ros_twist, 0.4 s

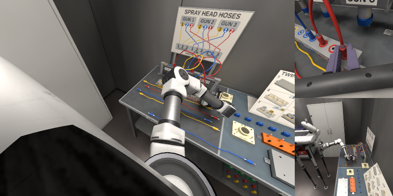R 879 -21 65, 70 61 -38, 65 -76 0, 13. Base. Camera 238 42 594, 56 36 -75, 53 -85 0

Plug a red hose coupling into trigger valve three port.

twist: {linear: {x: -0.002, y: 0.000, z: -0.013}, angular: {x: 0.00, y: -0.01, z: -0.01}}
gripper: {position: 0.028}
cmd_vel: {linear: {x: 0.000, y: 0.000}, angular: {z: 0.000}}
